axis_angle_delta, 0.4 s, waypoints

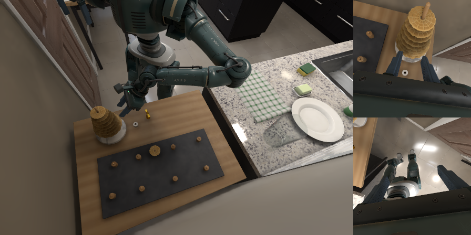R 234 -168 364, 0 0 -100, 0 -100 0, 110. L 432 153 173, 48 -43 -76, -68 -74 0, 42. Base. Camera 647 490 758, -45 -17 -88, -47 88 7

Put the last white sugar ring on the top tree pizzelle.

right position: 0.1 0.0 0.0
left position: -2.2 2.1 -12.4; rotation: 0.69 0.72 0.00 12.9
base: 0.0 0.0 0.0
